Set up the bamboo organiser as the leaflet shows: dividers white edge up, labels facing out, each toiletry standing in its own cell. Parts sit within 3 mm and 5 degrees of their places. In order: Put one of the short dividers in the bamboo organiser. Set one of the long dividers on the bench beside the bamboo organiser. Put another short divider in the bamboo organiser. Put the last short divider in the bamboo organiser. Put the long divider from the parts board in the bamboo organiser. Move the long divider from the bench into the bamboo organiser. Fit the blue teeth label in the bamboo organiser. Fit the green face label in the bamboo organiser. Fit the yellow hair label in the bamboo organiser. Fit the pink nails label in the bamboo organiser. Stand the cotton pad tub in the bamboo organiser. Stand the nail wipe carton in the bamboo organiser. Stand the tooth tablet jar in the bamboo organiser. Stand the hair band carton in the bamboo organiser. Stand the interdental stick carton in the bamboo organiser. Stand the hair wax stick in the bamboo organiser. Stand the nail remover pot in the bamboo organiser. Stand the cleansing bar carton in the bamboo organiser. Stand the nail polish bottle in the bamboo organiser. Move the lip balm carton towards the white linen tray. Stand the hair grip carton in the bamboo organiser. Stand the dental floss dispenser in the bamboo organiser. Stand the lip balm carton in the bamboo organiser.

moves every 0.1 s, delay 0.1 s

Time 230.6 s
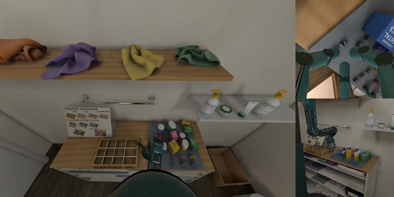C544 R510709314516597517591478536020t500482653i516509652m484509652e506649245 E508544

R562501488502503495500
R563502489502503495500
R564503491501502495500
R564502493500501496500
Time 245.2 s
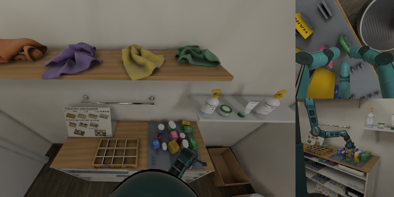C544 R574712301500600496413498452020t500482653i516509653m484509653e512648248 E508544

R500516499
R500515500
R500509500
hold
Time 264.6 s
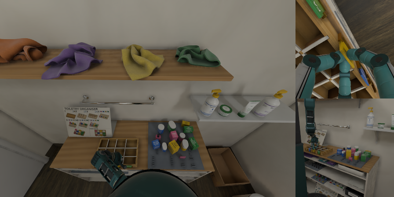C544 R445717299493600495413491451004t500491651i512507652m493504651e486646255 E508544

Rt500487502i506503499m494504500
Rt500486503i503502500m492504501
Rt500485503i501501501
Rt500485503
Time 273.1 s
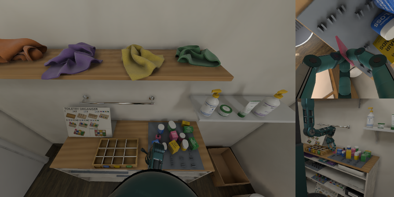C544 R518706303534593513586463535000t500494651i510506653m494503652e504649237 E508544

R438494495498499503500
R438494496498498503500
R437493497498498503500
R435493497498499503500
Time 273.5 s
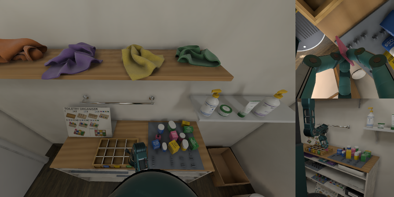C544 R491703301532594512586466538000t500494651i510506653m494503652e506649236 E508544

R434493497497499504500
R434493496497498504500
R434493496498498503500
R434493497498498503500
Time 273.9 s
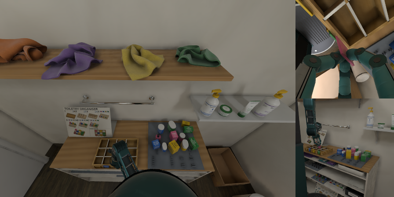C544 R463700299529595509586470541000t500494651i510506653m494503652e501649246 E508544

R434493497497498504500
R434492497497498504500
R433492497497498503500
R435492497497498503500
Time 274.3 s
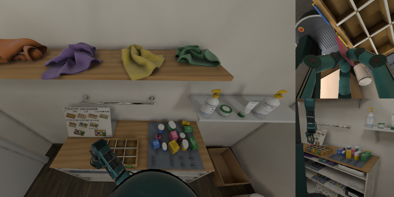C544 R435697297525597507586475545000t500494651i510506653m494503652e487645257 E508544

R438493497498498504500
R449494497498498503500
R466495498499498502500
R481497499500499502500
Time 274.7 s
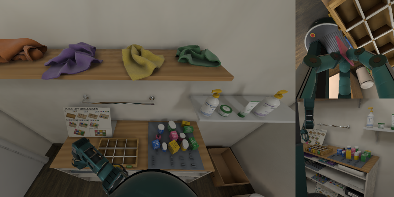C544 R411695296523597504585478548000t500494651i510506653m494503652e469637265 E508544

R493499500
hold
hold
R500500500
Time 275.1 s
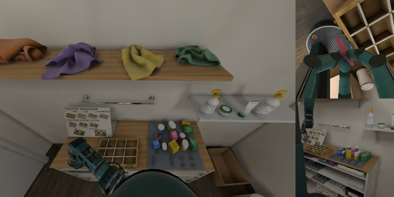C544 R407694296521598504585479548000t500494651i510506653m494503652e466635266 E508544

hold
R500505500e500505500
R500513500e500513500
R501520500e500519500
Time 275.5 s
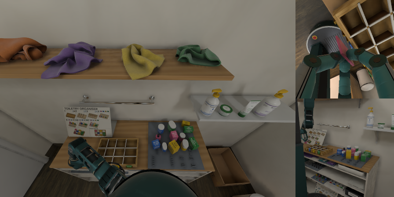C544 R407694296521598504585480548000t500494651i510506653m494503652e466634266 E508544

R500524500e500520500
R500524500e500520500
R500520500e500520500
R500514500e500520500
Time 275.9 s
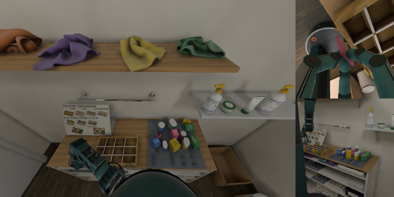C544 R407696296521598504585479548000t500494651i510506653m494503652e466634266 E508544

Re500513500
hold
hold
hold
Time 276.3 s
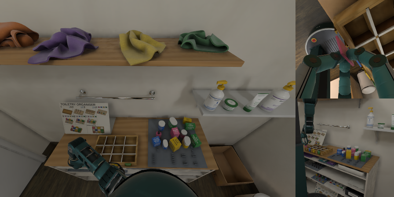C544 R407694296521598504585480548000t500494651i510506653m494503652e466635266 E508544

hold
R500506499502500500500
R501510499504500500500
R501510500
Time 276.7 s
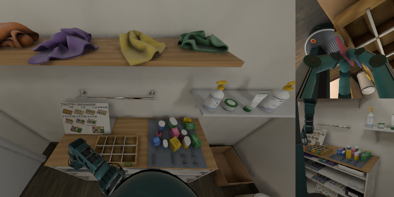C544 R407695296521598505585479548000t500494651i510506653m494503652e466635265 E508544

R500507501
R499504502
R501504502
hold
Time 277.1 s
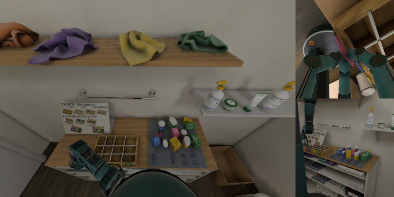C544 R407698296521597508585478548000t500494651i510506653m494503652e466636265 E508544

R504504501
R505504501
R506505501500500499500
R505507501500500497500
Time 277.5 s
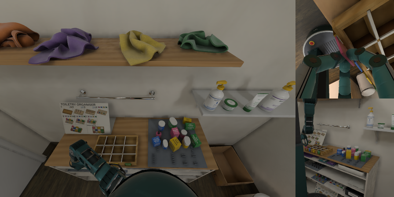C544 R408698297521598508585478548000t500494651i510506653m494503651e466636265 E508544

R503510500500500495500
R500513500500500492500
R499515499500500489500
R502514499500500491500
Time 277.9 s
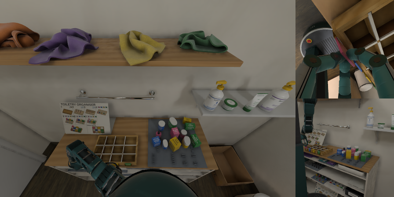C544 R406699297528596508583471547000t500494651i510506653m494503651e462633267 E508544

R503513499499500495500
R503514500
R503514500
Rt500517489
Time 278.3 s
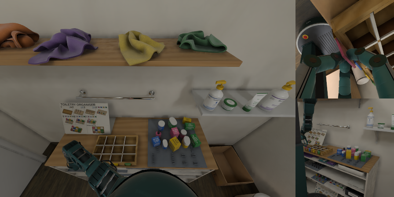C544 R405700297534594508581466547000t500495650i510506653m494503651e456629269 E508544

hold
hold
R504507500
R504501500500500500500
R504494499500500505500
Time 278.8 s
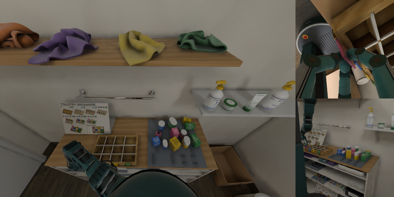C544 R406699297534594508581467547000t500495650i510506653m494503651e457629268 E508544

R504489498499500510500
R504486497500500509500
R503488498500500506500
R501494499
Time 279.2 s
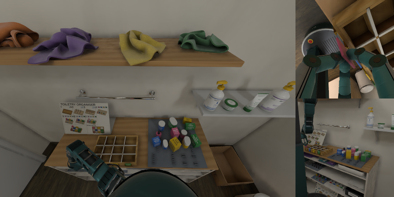C544 R407696295524597508584475547000t500494651i510506653m494503651e465635265 E508544

hold
hold
hold
hold
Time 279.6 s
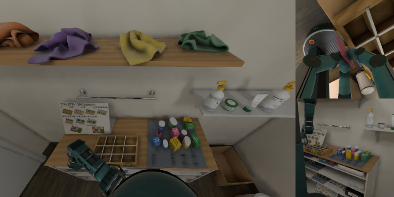C544 R408694295522597508585477548000t500494651i510506653m494503651e467636264 E508544

hold
hold
R499507500502500502500
R499513501504499503500
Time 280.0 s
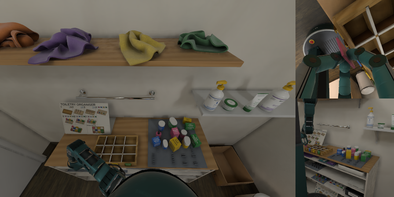C544 R407694295521597508585478547000t500494651i510506653m494503651e466636264 E508544

R500512501
R501508501
R500504502
R500503502
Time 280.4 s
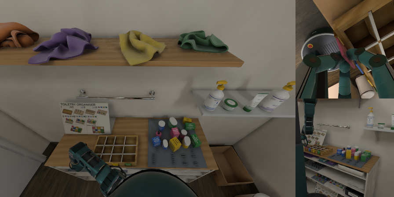C544 R407699296519598512585478548000t500494651i510506653m494503651e468637263 E508544

R502503502
R504504502
R505504501
R506504500
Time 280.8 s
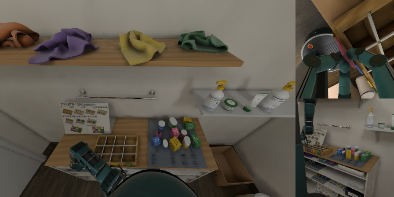C544 R407699297518598512585478547000t500494650i510506653m494503651e468637264 E508544

R504506500500500498500
R499506501500500496500
R497508500500500492500
R496508499500500490500
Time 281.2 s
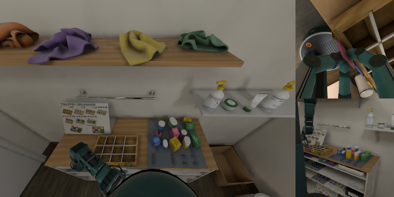C544 R408701296521597511585476548000t500494650i510506653m494503651e467637264 E508544

R497503499500500492500
hold
R499501500500500499500
R500502500
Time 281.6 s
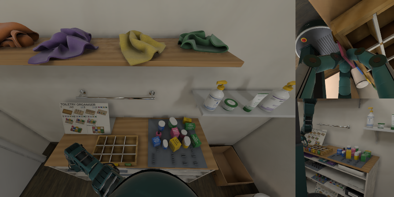C544 R407702296532594512581467547000t500494651i510506653m494503651e460632266 E508544

hold
hold
Rt500490501i506503500m494503500
hold
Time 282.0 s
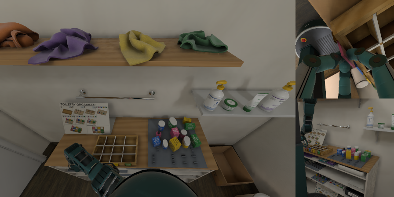C544 R407702296532594512581466547000t500494651i510506653m494503651e460632266 E508544

Rt500489502
Rt500487502i507504500m493504500
Rt500494501i509505502m492504501
Rt500498500i510506503
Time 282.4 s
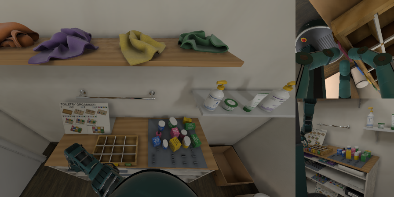C544 R407703296532594512581467547018t500480652i515509652m488507651e460632266 E508544

Ri505503503m496502502
Ri499499501
Ri496498499
Ri496497498
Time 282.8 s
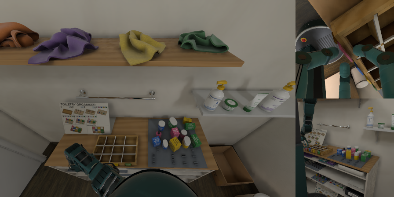C544 R407703296532594512581467547026t500480652i521512655m482510653e460632266 E508544

R500500500
hold
R500499500t500498500i502501499m498501500
R500492500t500492500i507504499m493504499
R501484501t500487500i512507500m488507500
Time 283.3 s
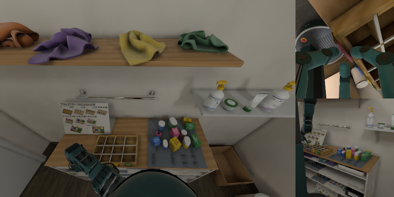C544 R407703296532594512581467547024t500480652i518510653m482510653e460632266 E508544

R508476504501503500500t500483500i515509500m485509500
R518471509502507501500t500482500i516509500m484509500
R532475517504512503500t500482500i516509500m484509500
R544483523505517504500
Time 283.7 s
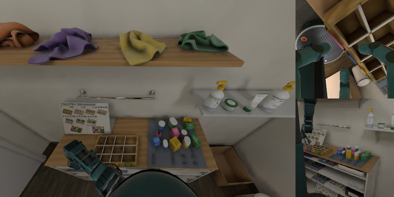C544 R410695297532594512583467545053t500464652i530517653m470517653e464635265 E508544

R552488527506520504500i507504500m493504500
R556490529506522504500
R556492529506522505500
R556494529507522505500
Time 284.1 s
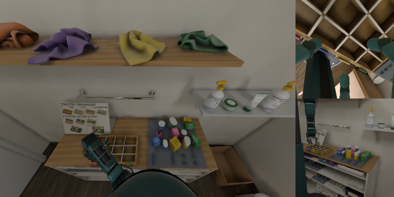C544 R432687309527596511595471515084t500450652i543525653m457525653e480642263 E508544

R556494530507523504500
R556494530506523504500
R556495530505522505500
R556496530505522505500
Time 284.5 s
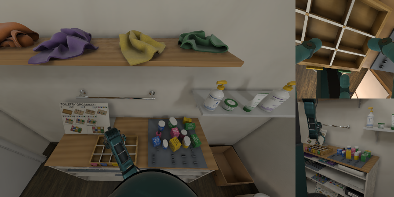C544 R456684322523597511596479479084t500449652i544525652m456525653e493646259 E508544

R556496530505523504500
R555496529505523504500
R555496529505522504500
R555496530505522504500
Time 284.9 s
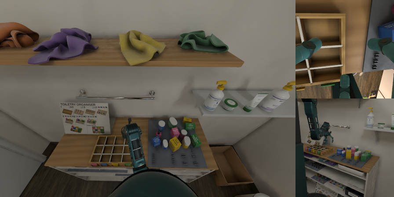C544 R480682335519598510584489447084t500449652i544525652m456525653e500647260 E508544

R556496530505523504500
R556497530504523505500
R556497530503523505500
R556497531504523504500
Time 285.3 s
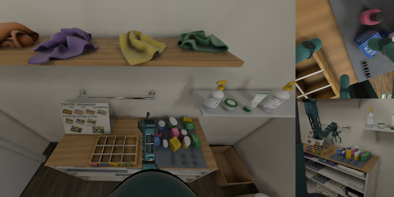C544 R505680348515598510561499421084t500449652i544525652m456525653e506645265 E508544

R555498530504522504500
R555498529503522504500
R556498530503523505500
R556499531503523505500
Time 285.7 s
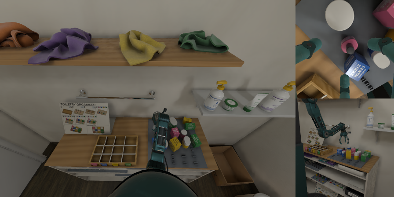C544 R529679360511599510531506405084t500449652i544525652m456525653e513641276 E508544

R555500530502523504500
R553502529502522504500
R546504525502519504500
R536507520502515502500
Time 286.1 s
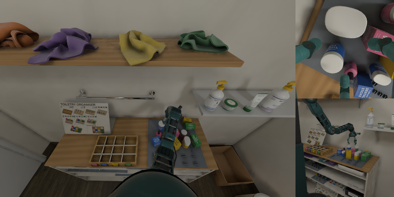C544 R553680373506599510496510401084t500449652i544525652m456525653e524631289 E508544

R520511512501509501500
R506513505
R500509501
hold
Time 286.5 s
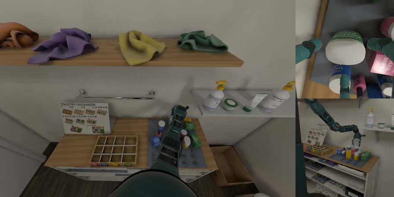C544 R563683378504599510481510402084t500449652i544525652m456525653e530624296 E508544

R499501500
hold
hold
hold
R499504500
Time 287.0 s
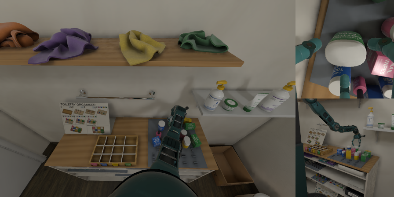C544 R563685379505599510481511402084t500449652i544525652m456525653e530624296 E508544

R499510500
R499517500501501500500
R500521500
R500519500500500500500
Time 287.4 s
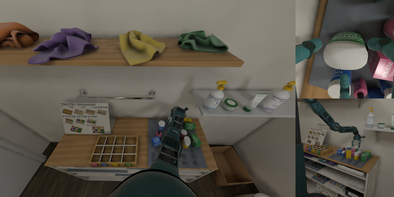C544 R563689379505599511481512403084t500449652i544525652m456525653e530624296 E508544

R500513501
R500507500
hold
hold
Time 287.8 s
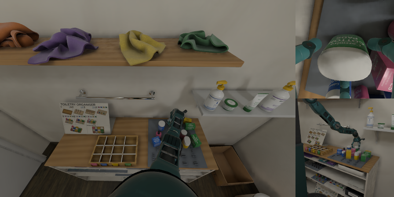C544 R563695379505599511481511403084t500449652i544525652m456525653e531622297 E508544

Rt500503500i498499500m502499500
Rt500509500i493496500m507496500
Rt500512500i490494500m510494500
Rt500504500i497498500m503498500
Rt500504499i494496499m506496499
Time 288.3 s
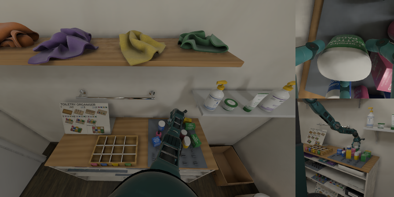C544 R563695379505599511481512403071t500457653i538522653m462522653e531622297 E508544

Rt500508498i489494497m512493497
Rt500514497i483490495m518489495
hold
R500499500
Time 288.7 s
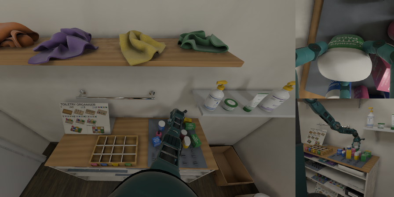C544 R563695379505599511481511403065t500460652i535520652m463521652e531622297 E508544

R500496500
R500491500
R499481499
R497472499500499500500
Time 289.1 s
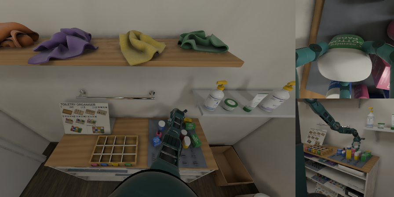C544 R563694379505599511481512403065t500461652i535520652m463521652e530623297 E508544

R491466497500496500500
R485463495500494500500
R479465492499491501500
R474467490499489501500
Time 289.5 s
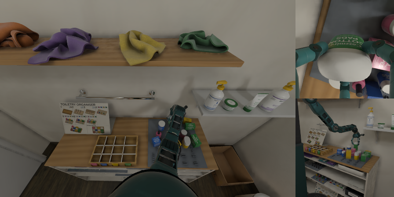C544 R560682378505599511485512402065t500461652i535520652m463521652e528627293 E508544

R467473486500487501500
R460479483499485501500
R455486481499483501500
R450491479499481501500i485493496m518489495
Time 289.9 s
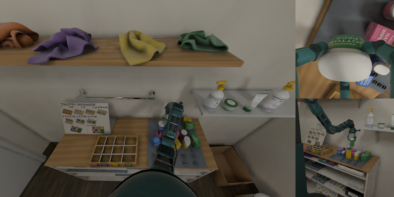C544 R545667372502599512505512401065t500461652i535520652m463521652e523632288 E508544

R446497477499480501500
R443501476499479500500i485493496m518489495
R441505476499478500500i485493496m518489495
R440507476500478501500i485493496m518489495
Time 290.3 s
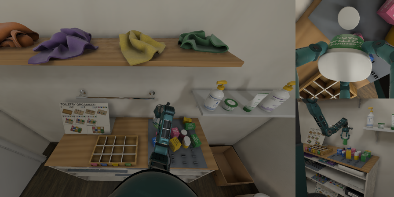C544 R523665362499599512533511406065t500461652i535520652m463521652e515638281 E508544

R439509476500477501500i485493496m518489495
R439511476499477501500i485493496
R439513477499477501500i485493496
R440516478500478500500i485494496
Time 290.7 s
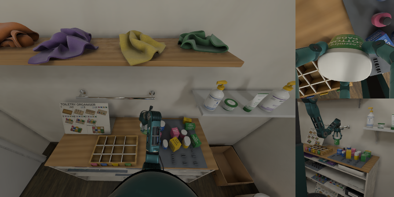C544 R496669351495599510563511423065t500461652i535520652m463521652e507643273 E508544

R444519480500479500500i485494496
R451521482500481501500i485494496
R468521488500488502500i485494496m517489494
R487519494500495501500i485494496m517489494
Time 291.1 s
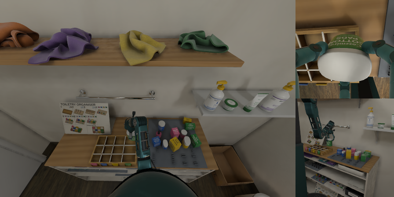C544 R474676343493599509582510444065t500461652i535520652m463521652e501645267 E508544

R497511499i485494496m517489494
Ri485494496m517489495
Ri485494496m517489495
Ri485494496m517489495
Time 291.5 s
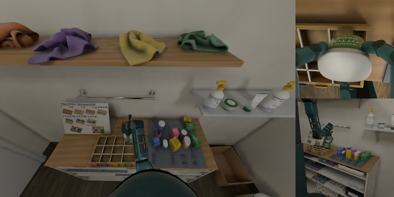C544 R468682341492599508586511450065t500461652i535520652m463521652e500645265 E508544

Ri485494496m517489495
Ri485494496m517489495
R501501500t500510498i486495497m515490496
R500505500t500509498i488496498m514491497
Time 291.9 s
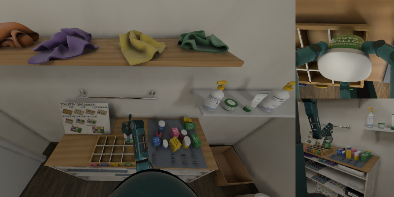C544 R468682341492599508586512450065t500461652i535520652m463521652e500645265 E508544

R499510501499500500500t500508498i489497498m512491497
R499519501t500507498i490498498m512492497
R500525501t500506498i491498498m511492497
R500523500i491498498m511492497
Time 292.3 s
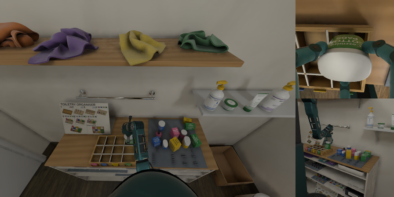C544 R468688341492599507586511450065t500460652i535520652m463521652e500645265 E508544

R500517500t500506499i492499499m510493498
R500510500i492499499m510493498
R500505500i492499499m510493498
Rt500505499i492499499m511492497
